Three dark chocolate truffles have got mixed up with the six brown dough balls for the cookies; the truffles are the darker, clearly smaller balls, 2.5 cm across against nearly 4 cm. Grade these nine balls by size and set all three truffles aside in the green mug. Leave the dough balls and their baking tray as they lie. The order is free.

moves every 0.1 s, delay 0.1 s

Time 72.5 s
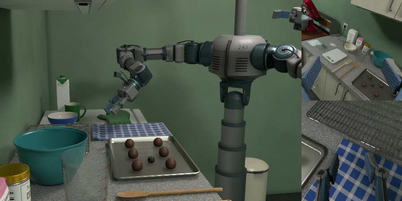C512 R464586617442562447432499573044e470538722 L613492554431507428428479566096e695554586

R529499455500490500500e506501457
R528499454500490500500e508502458
R528499454499490500500e510503460
R529499455499491500500e512504461
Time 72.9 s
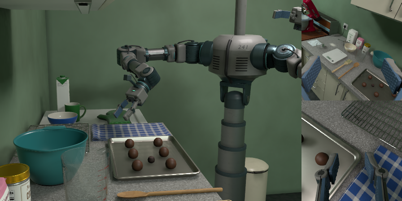C512 R477586596450562439422499563044e472538703 L613492554431506428428479566096e695554586

R529499456499491500500e515501459
R528502456499491500500
R527502455500492500500
R528503456500493500500
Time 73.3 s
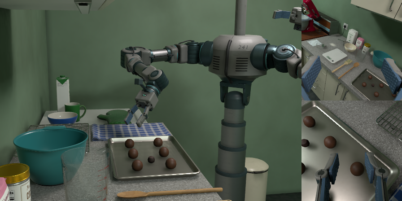C512 R491587576459562433414499552044e478539686 L613492553431507428428479566096e695554586

R528505456499494500500
R526508459499496500500e529507463
R523510463499497500500e530507466
R518511472
